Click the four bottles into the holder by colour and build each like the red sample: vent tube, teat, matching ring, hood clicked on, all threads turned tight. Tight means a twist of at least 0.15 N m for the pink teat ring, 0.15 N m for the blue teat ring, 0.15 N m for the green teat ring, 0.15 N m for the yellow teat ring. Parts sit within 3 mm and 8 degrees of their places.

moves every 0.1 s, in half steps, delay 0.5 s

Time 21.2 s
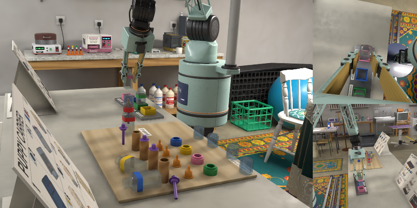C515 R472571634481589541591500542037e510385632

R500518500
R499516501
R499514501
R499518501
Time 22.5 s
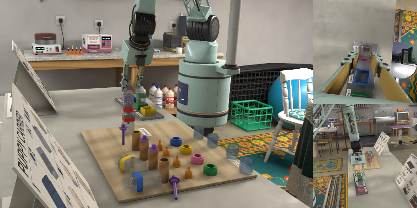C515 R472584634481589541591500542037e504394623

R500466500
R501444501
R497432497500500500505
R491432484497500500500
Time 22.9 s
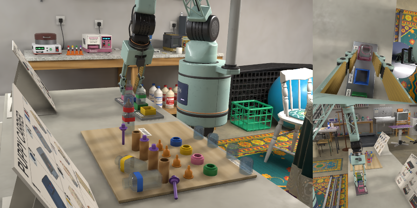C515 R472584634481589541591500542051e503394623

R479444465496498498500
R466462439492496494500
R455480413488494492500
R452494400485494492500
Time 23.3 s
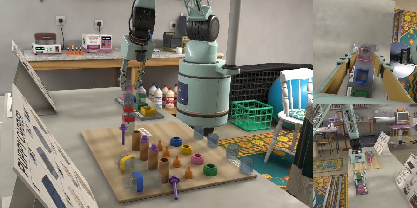C515 R472573634481590540591500543051e509386632

R455502398482492492500
R459506396479492489500
R462508394478492491500
R463510392476490489500
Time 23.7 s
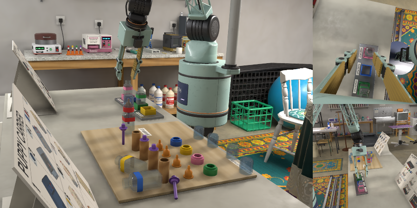C515 R465564622483593534589500545056e511381638

R468512391474490489500
R470514391474490489500
R477516390475490488500
R480516390474490486500
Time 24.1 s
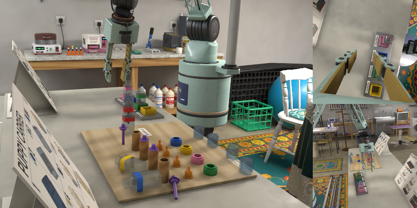C515 R458565603488597523587499549056e506385635

R483518390472492485500
R489518391472492485500
R492518388472490485500
R497520388474490483500
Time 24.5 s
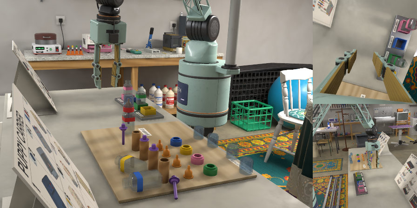C515 R451567579496600508584499555056e499391630

R503520388474490483500
R506520386474492483500
R511520389472492482500
R514520392474492481500
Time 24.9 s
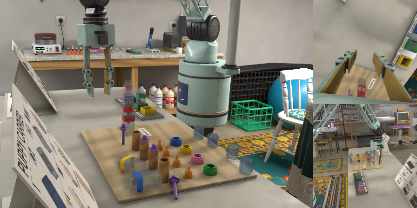C515 R448570556507600493580499560056e491400623

R517522392475492482500
R523522389475492482500
R527520391475492482500
R530520394478494482500
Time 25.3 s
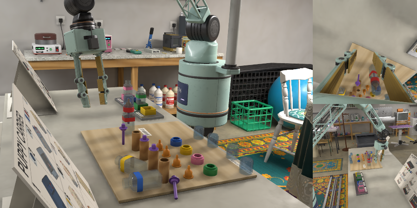C515 R449574532520596480575499566056e485412615

R534520395478494482500
R538522394478494482500
R540520395479494484500
R542518401482496484500
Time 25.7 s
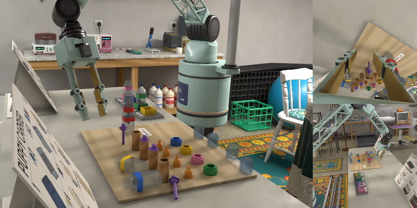C515 R453578509533589469570499571056e479427605

R542516410484496485500
R534514431486498488500
R523510454489500491500
R512504475
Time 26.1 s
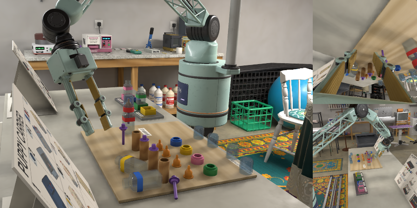C515 R461582484547579461565499576056e477445594

R506504489494502497500
hold
R500502500
hold
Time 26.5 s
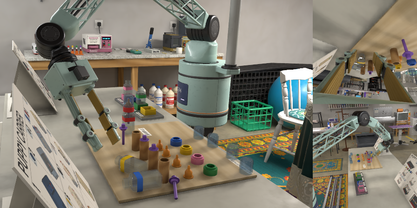C515 R468584469554573458562499578056e478458587

hold
R510494491
R523488481
R537492472500502500500
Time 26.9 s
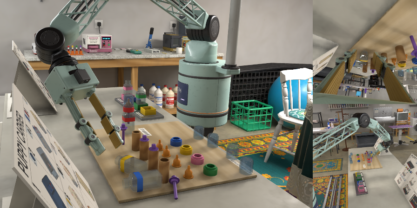C515 R469584468555571456563500578056e478459586

R541504468
R540524466
R535538470
R529538476
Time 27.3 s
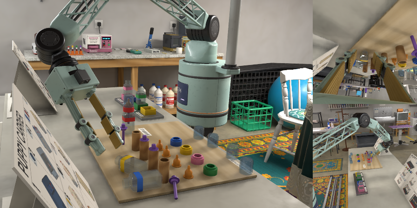C515 R471583466555571456563500578056e479458586

R521528481
R512516489
R509510495
hold
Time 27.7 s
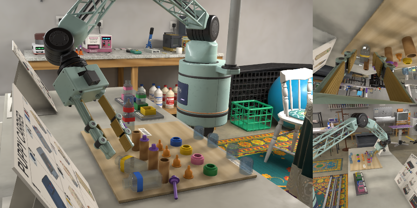C515 R479586460555571456563500578056e484462581

hold
hold
R500500500500500500460
R500500500500500500460
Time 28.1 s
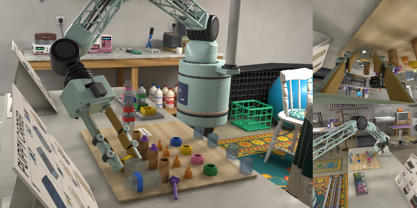C515 R483592456555571455563500577056e486466579

R500500500500500500460
R500500500500500500460
R500500500500500500490
R500500500500500500490
